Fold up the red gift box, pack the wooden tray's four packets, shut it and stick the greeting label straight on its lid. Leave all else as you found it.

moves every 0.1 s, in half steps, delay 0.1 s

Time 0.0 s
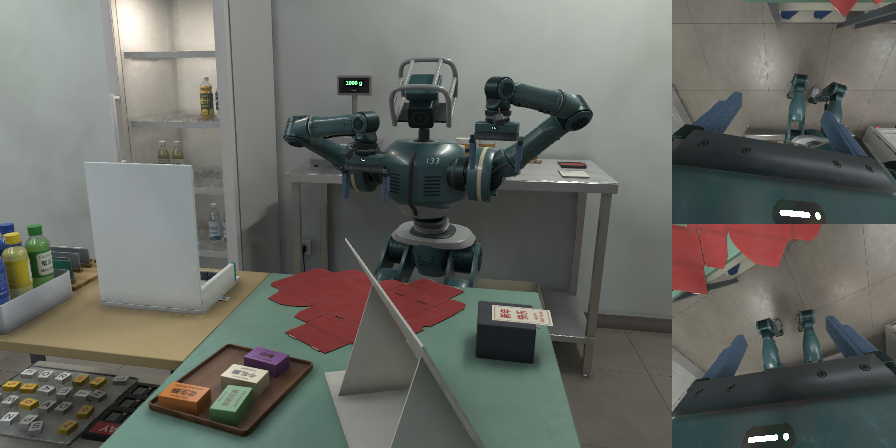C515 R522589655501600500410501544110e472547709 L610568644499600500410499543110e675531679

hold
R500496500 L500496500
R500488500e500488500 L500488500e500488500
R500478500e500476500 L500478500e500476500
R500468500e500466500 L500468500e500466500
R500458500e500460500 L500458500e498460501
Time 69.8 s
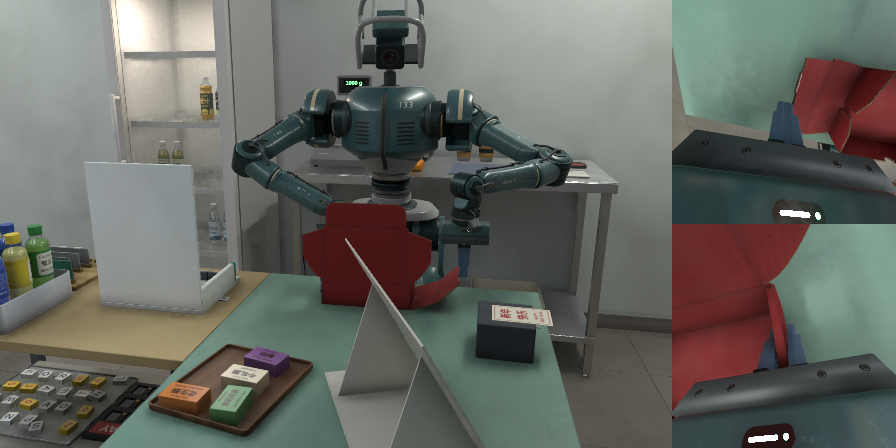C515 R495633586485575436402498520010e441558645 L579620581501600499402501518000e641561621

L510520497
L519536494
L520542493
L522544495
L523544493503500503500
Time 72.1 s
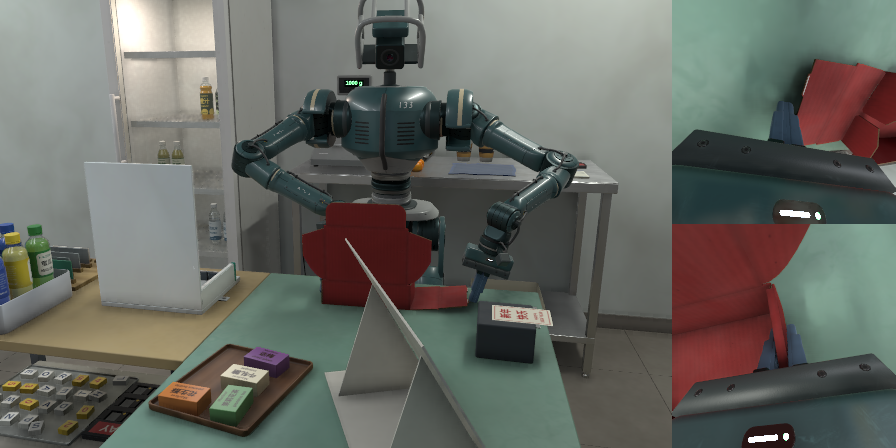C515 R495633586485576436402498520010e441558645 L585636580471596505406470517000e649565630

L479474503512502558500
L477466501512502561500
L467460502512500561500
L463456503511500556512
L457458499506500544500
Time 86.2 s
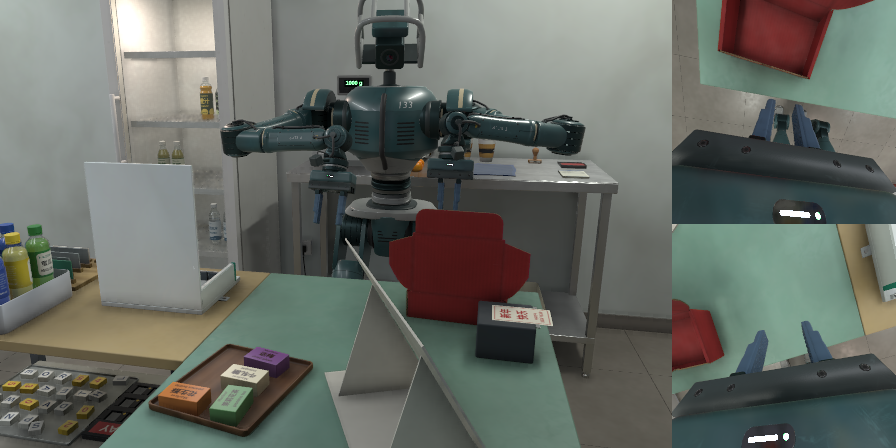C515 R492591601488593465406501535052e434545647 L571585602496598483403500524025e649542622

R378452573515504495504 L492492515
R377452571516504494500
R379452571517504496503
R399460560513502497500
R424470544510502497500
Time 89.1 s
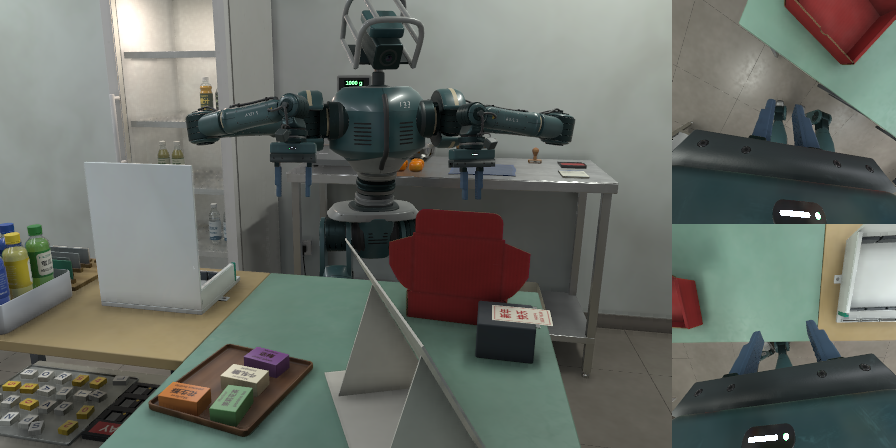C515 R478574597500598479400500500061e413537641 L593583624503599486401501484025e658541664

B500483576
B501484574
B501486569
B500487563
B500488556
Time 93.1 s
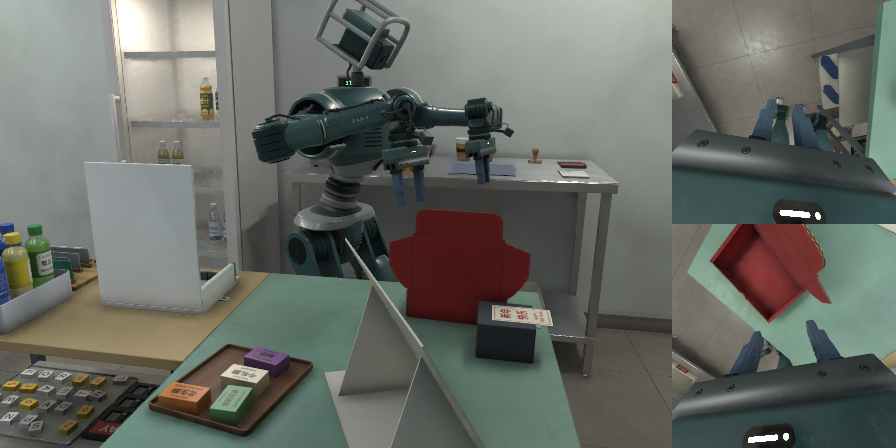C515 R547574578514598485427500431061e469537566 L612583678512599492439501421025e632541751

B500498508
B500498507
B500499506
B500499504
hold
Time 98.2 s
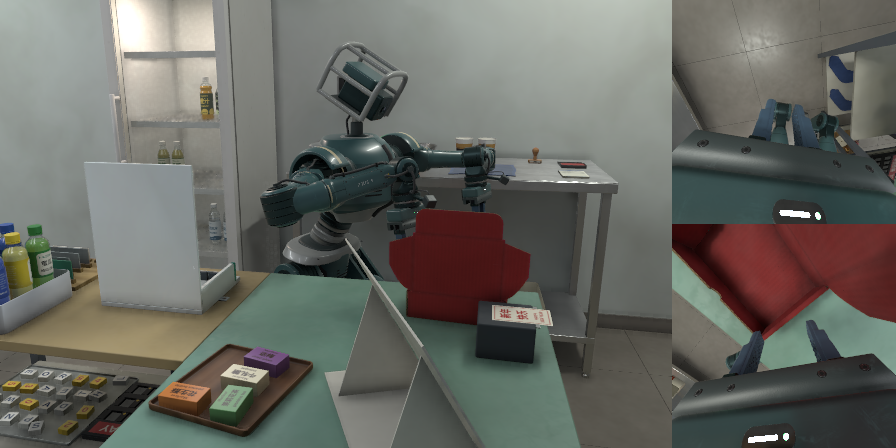C515 R547610580514598485428500430061e471572564 L612619680512599492442501419025e629577754

R381510444504536502500
R377514418504542502500
R383516406504542502500
R388516396503540500500
R391516394501540502500
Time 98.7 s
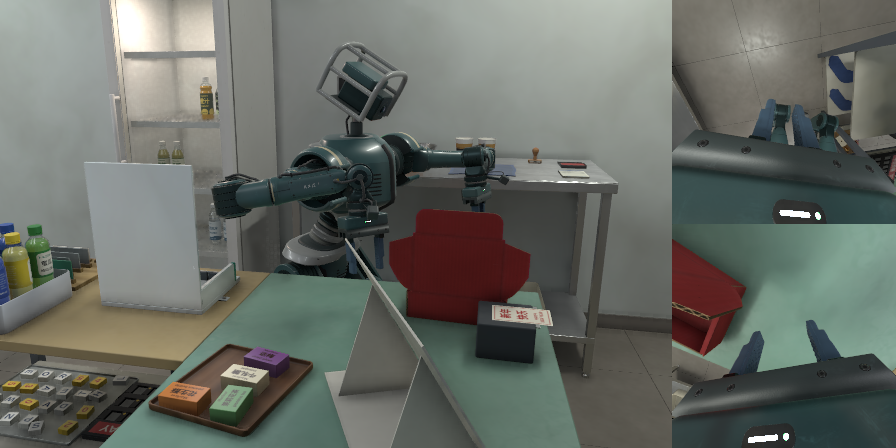C515 R517612564508599485410501457061e439571580 L612619680512599492442501419025e629577754

R393518394501540502500e460500539
R396518391501540502504
R401518387498540501500
R407518385498542501510
R416516380500546503500
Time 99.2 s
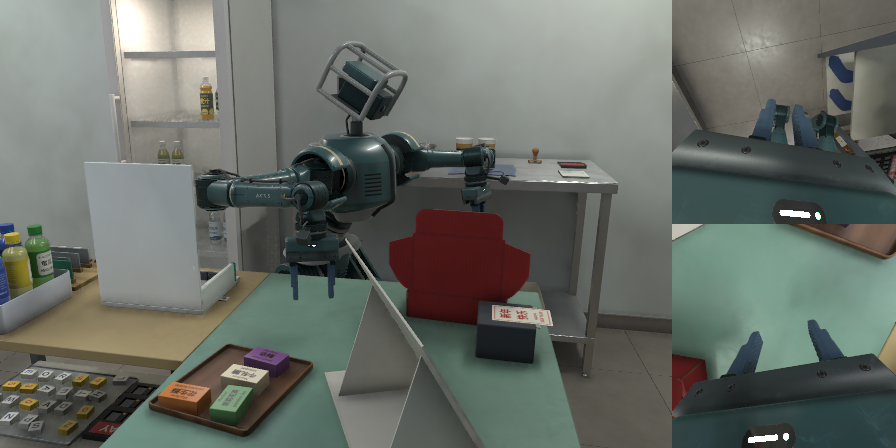C515 R487617534502599485400501494065e429569590 L612619680512599492442501419025e629577754

R429514377500548503516
R458512389500544503500
R483508406498540501514
R499504428498530501500
R501504449498520501500
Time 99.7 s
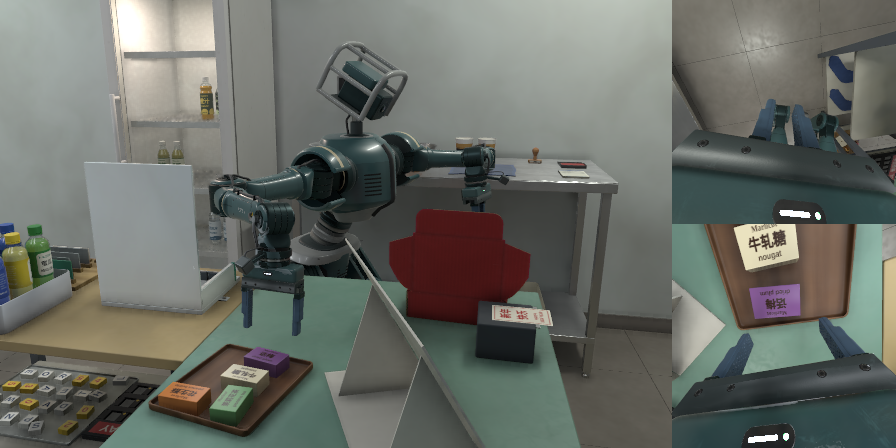C515 R470620504495599487407500536096e441571578 L612619680512599492442501419025e629577754

R504502473498510501500
R505500490
R504500499500500500500
hold
R503500500
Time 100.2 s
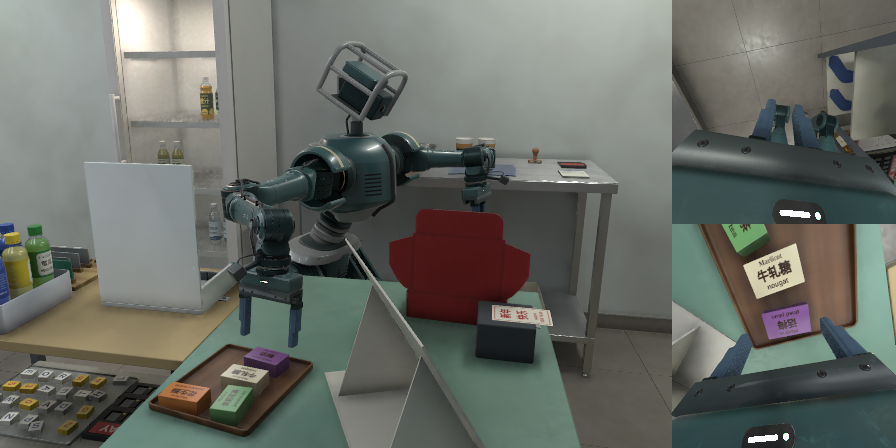C515 R470621497494599488411500545096e448572574 L612619680512599492442501419025e629577754

hold
hold
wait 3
R497514500500502500496
R492530499
R490544501500502500496
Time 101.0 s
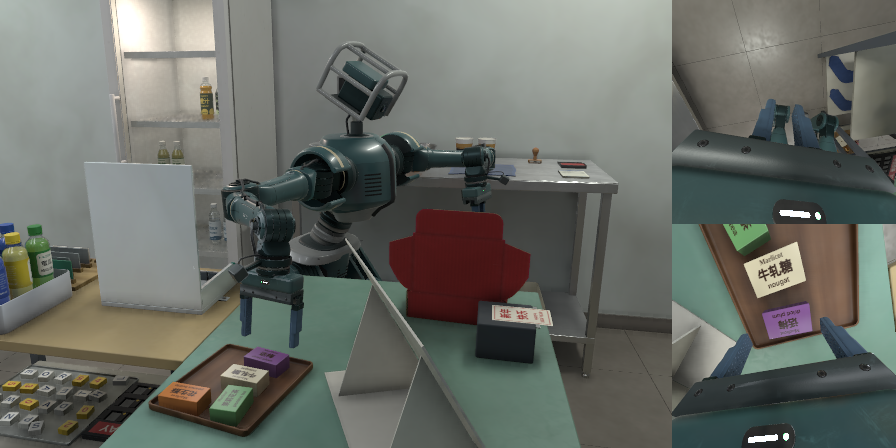C515 R470622497494599488411500545094e448572574 L612619680512599492442501419025e629577754

R493550501500500500496
R497542500500500500496
R498528501500500500496
R500514500500500500495
hold
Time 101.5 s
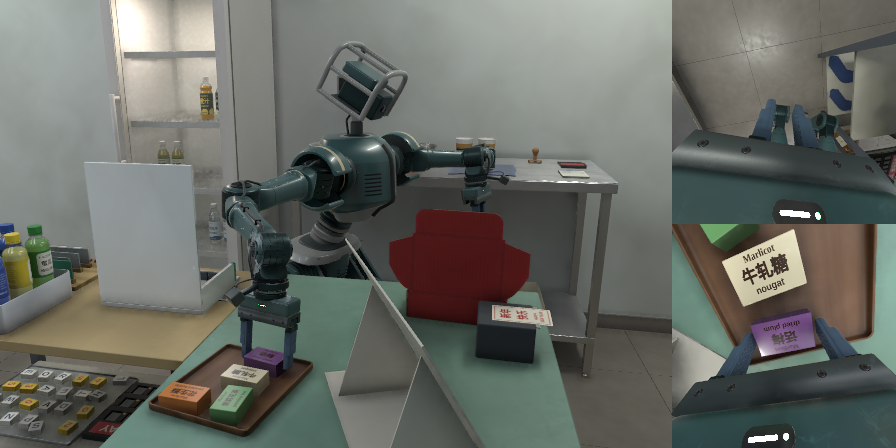C515 R468633497493599488411500546084e447573574 L612619680512599492442501419025e629577754

hold
R500500500500500500496
hold
R500500500500500500496
hold
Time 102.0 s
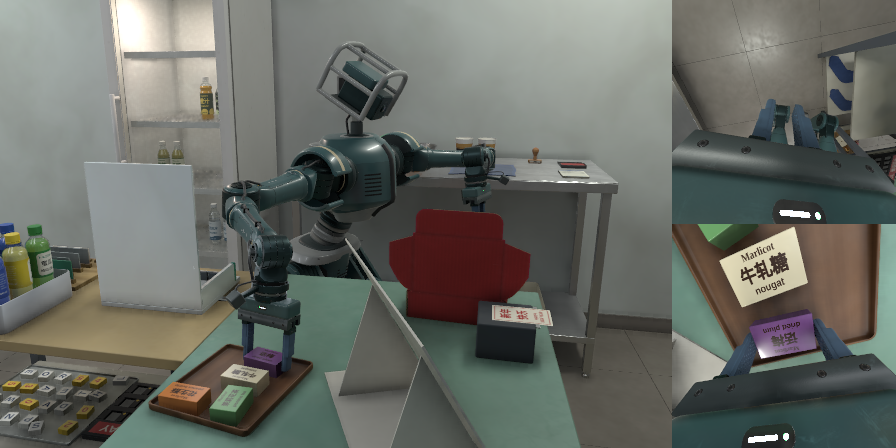C515 R468633497494599488411500546077e447573574 L612619680512599492442501419025e629577754

R500500500500500500496
hold
R500500500500500500496
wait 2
R500478500500500500506
R503454503500498500500
R511432522500492500500
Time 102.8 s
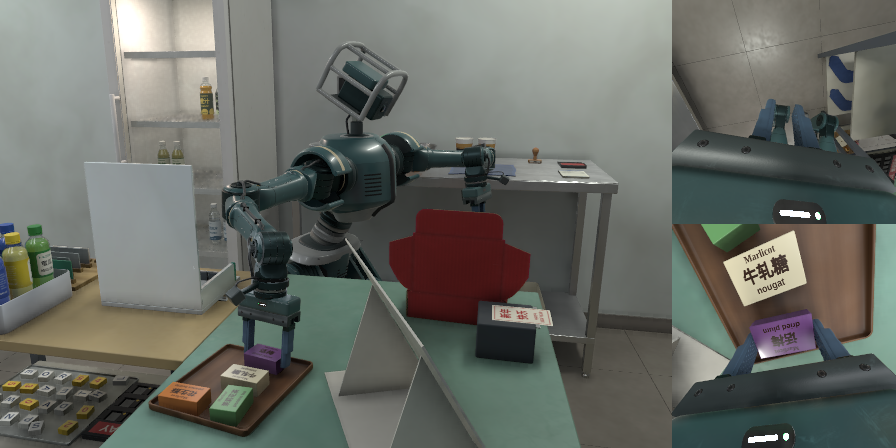C515 R468630497494599488411500545073e447573574 L612619680512599492442501419025e629577754

R522422547500484500500
R536438579500472500500
R551464606502460499500e441494548
R564478621502456499500e448500544
R575482625502454499500
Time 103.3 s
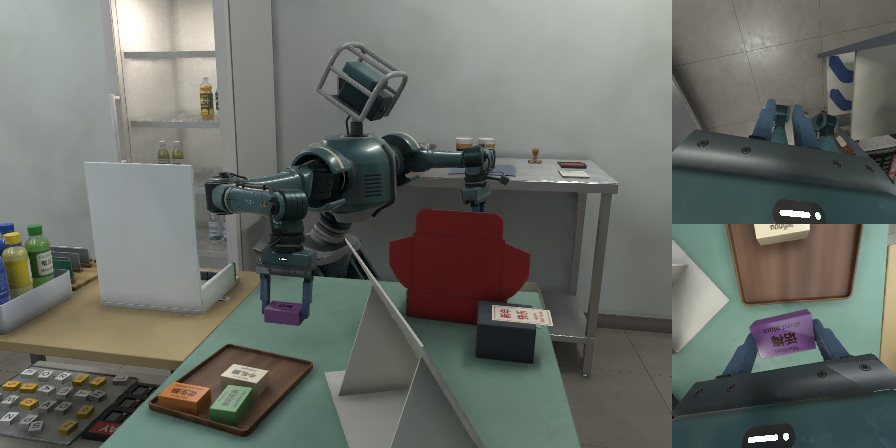C515 R478615517497599486402500522073e436570582 L612619680512599492442501419025e629577754

R585486624503454500500
R590490621503456500500
R596490618504456499500
R597492617504456499500
R602494613502456499500
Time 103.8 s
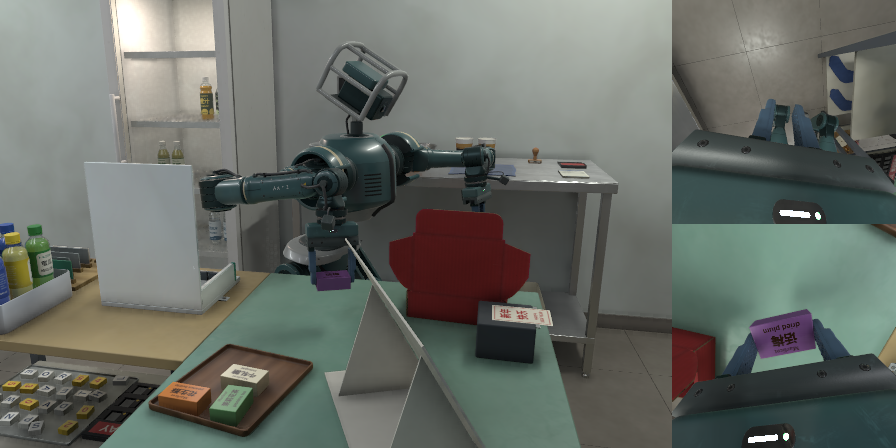C515 R502611550502599486402499480073e432569586 L612619680512599492442501419025e629577754

R608496608502456499500
R616496596503454500500
R626498579503450500500
R635502553502448499500e635508437 Le500502500
R640504525502448499500e637504451
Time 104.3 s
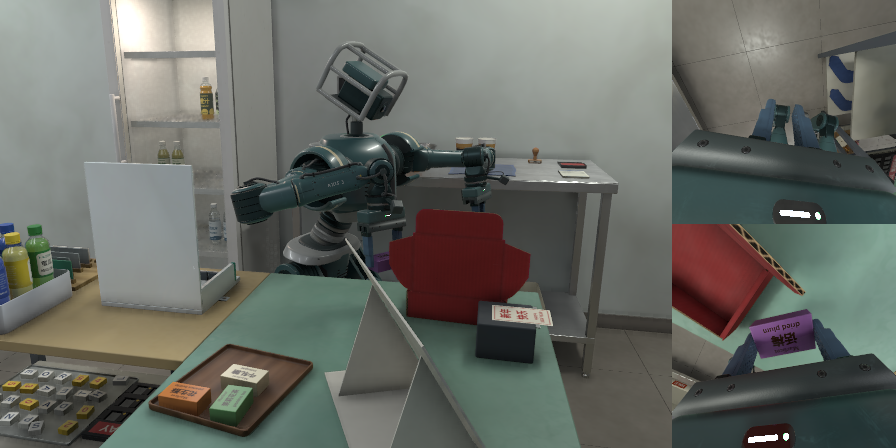C515 R538610576508599489424500435073e462572567 L612619680512599492442501419025e629577754

R638506492502450499500e629504469
R636510465502452499500
R632512448500452497500
R625516443499456498500
R591542456499468498500
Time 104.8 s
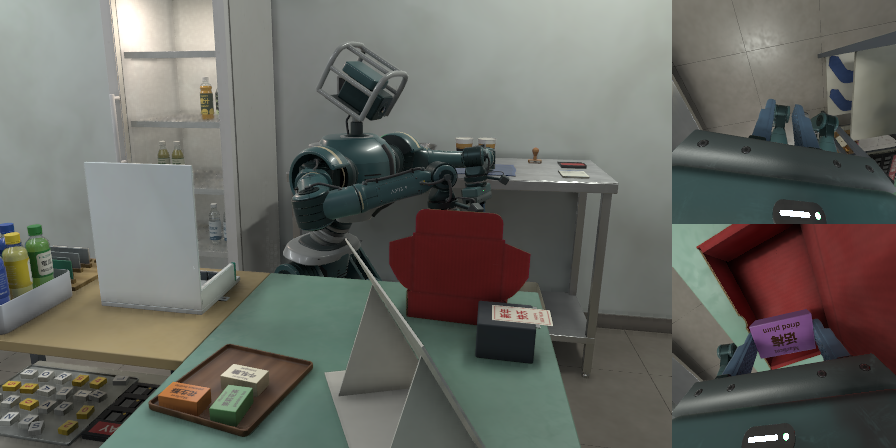C515 R571612569512599495457501410073e490574563 L612619680512599492442501419025e629577754

R550574473499482498500
R521588485499492498500
R505584493e497528503
R499558498e493516501
R499532498
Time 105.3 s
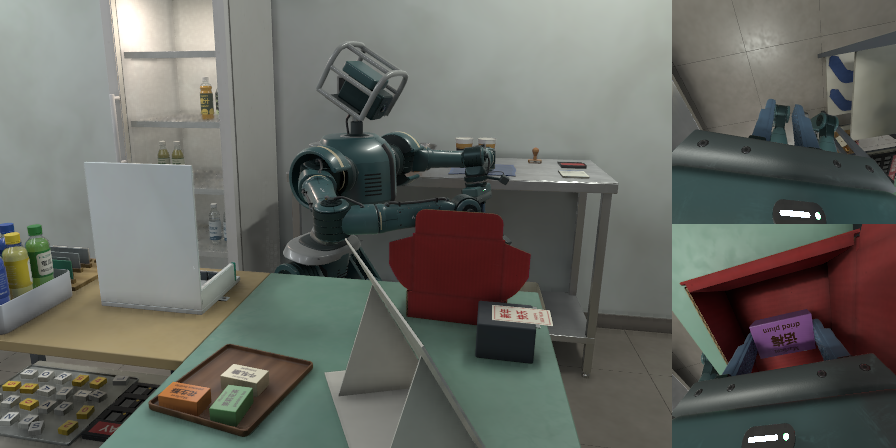C515 R581631564512599496468500405073e500581564 L612619680512599492442501419025e629577754

R500514500
R500504500
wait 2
R500502500502500499510
hold
R500502500501500502507
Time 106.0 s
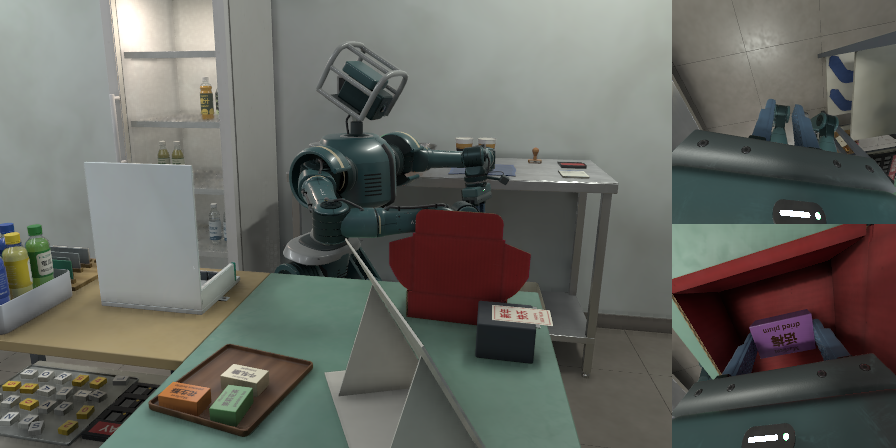C515 R581634564513599495468500405075e500582564 L612619680512599492442501419025e629577754

hold
R500490500500500500500
R499470498
R499442498
R498414501
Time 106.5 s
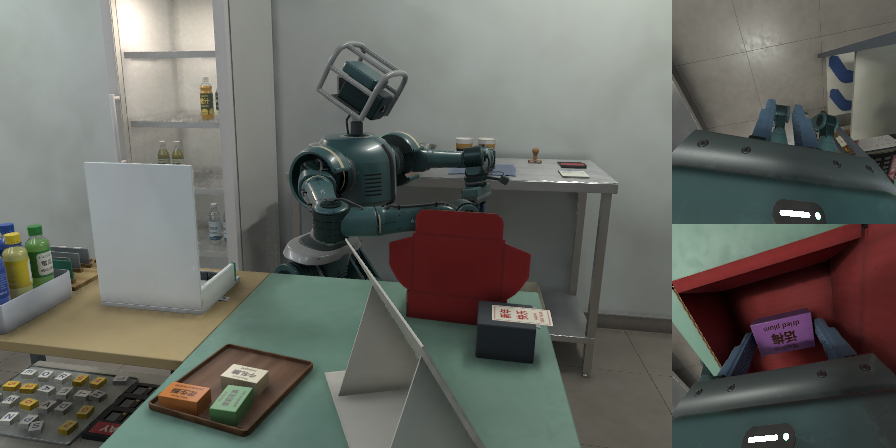C515 R581631564513599496468500405082e500581564 L612619680512599492442501419025e629577754

R479412513500506500500
R429442537497518500500
R385472556497528500500e403486494
R366486565497534500500e384486499
R359494557497538500500e378486512
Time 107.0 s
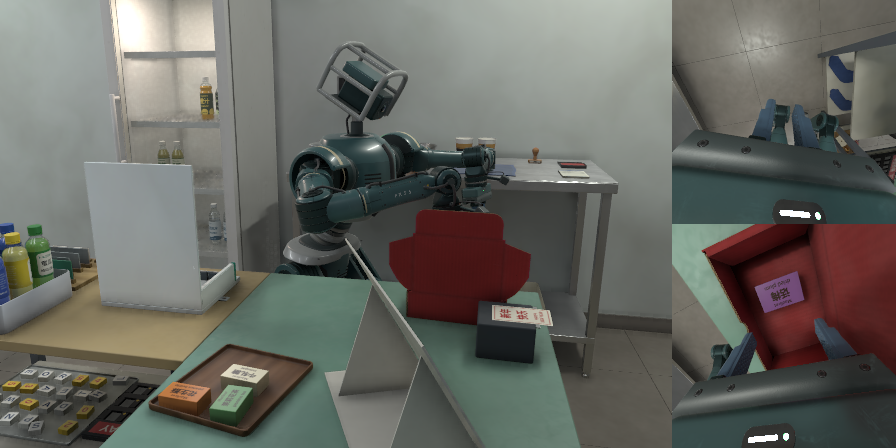C515 R567614571513599493457499410082e488575563 L612619680512599492442501419025e629577754

R353498531498540501500
R354498493497542500500
R363502451496544501500
R380502415494544500500
R397504388496540498500
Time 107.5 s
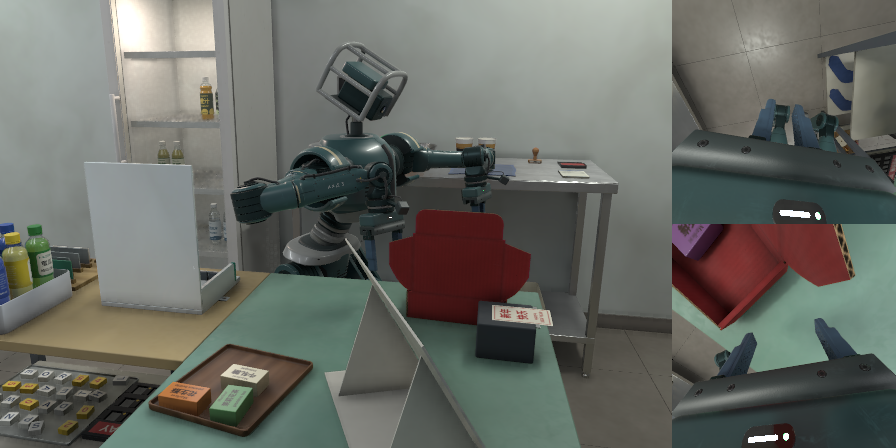C515 R528612574510598484426496433082e451572572 L612619680512599492442501419025e629577754

R411506374496536498500
R421506368494534500500
R425506366493534498500
R424508368493534498500
R422508369493536498504e502506496
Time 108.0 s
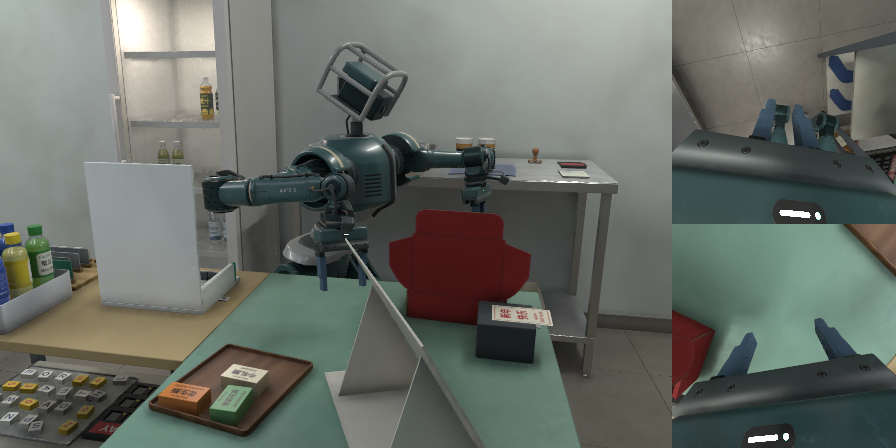C515 R504613540505597477407496463082e434569584 L612619680512599492442501419025e629577754

R421510370492538499500
R421512373492540499504
R417514379492542499500
R417516381490544498505
R415516386490546498500
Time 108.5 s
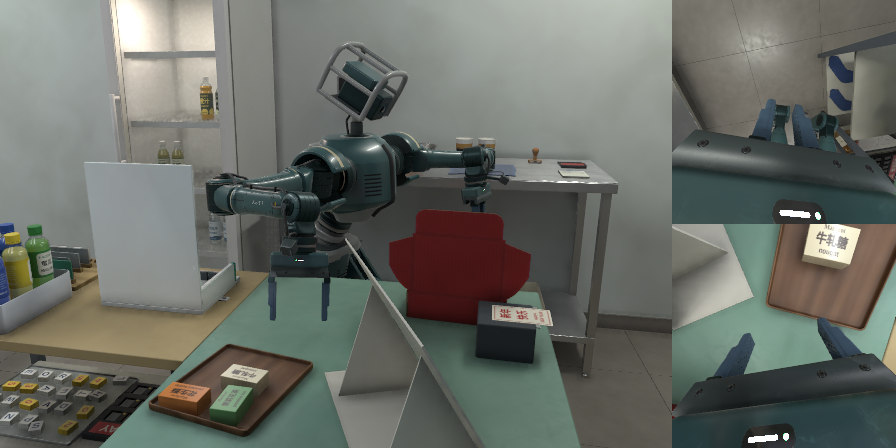C515 R481616506497596471400497499089e438570581 L612619680512599492442501419025e629577754

R419516396492544499500
R436512416494534500500
R458508441494524500500
R481504472
R498500491498504501503
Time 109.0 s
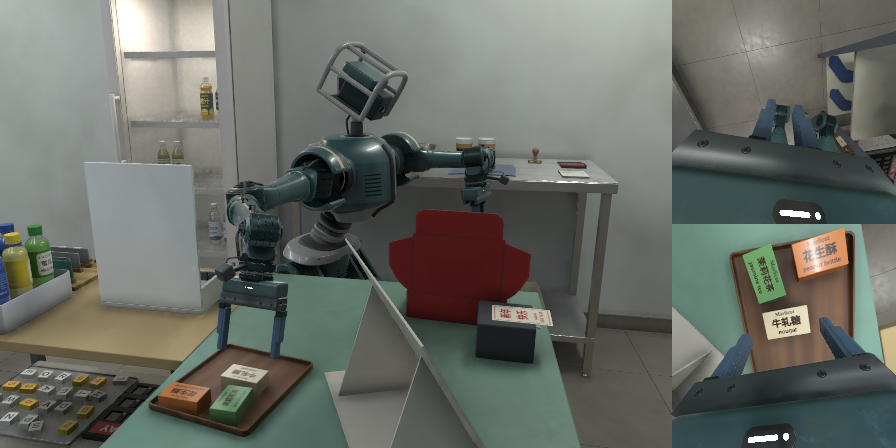C515 R461620481489594469406500534094e452573571 L612619680512599492442501419025e629577754

R502500499498500501500
hold
hold
R502500499
hold
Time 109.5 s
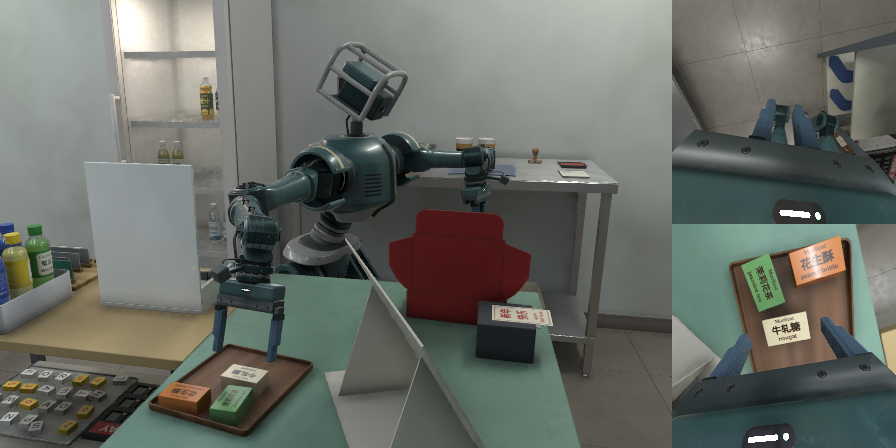C515 R461620480488594468406500535097e452573571 L612619680512599492442501419025e629577754

hold
R500514500500502500496
R498532501
R498546501500500500496
R498550501
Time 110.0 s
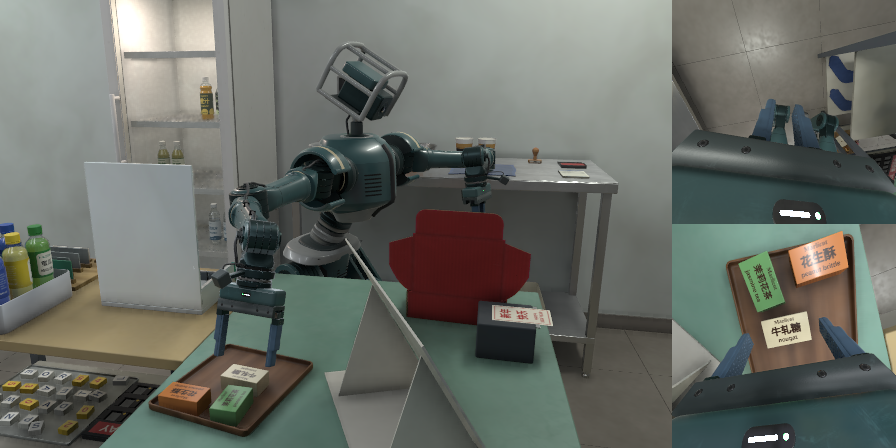C515 R461623480487594468407500536093e452574571 L612619680512599492442501419025e629577754

R498542501500500500496
R500528500
R500514500500500500496
hold
hold
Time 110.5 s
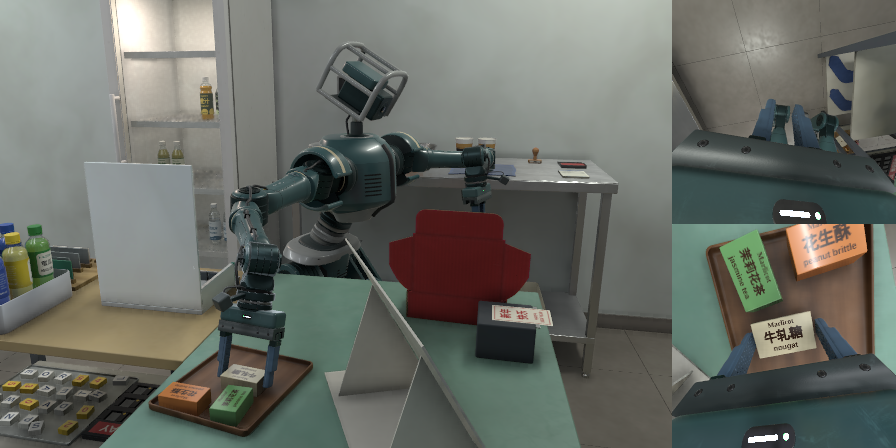C515 R460633480487594468407500536082e453575571 L612619680512599492442501419025e629577754

R500500500502500499496
hold
R501500502500500500496
hold
R500500500500500500496
